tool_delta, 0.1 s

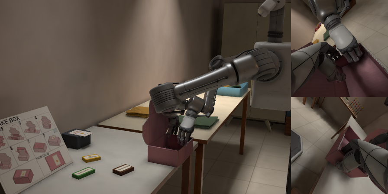R 227 608 1798, -14 99 6, -42 -1 -91, 3, tips 18 43 132, 24 63 134, 6 63 134, -11 64 130. L 153 550 1783, -7 100 6, -37 3 -93, 59, tips 13 -13 134, 25 -88 135, 6 -88 135, -11 -89 131. Base. Camera 1429, 0 19 98, 100 -2 0

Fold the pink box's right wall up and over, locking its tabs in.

R501499506501501500497t504534482i498482492m500492497r500497499 L502507520498500500501t500500500i500500501m500500500r500500500 B500500500
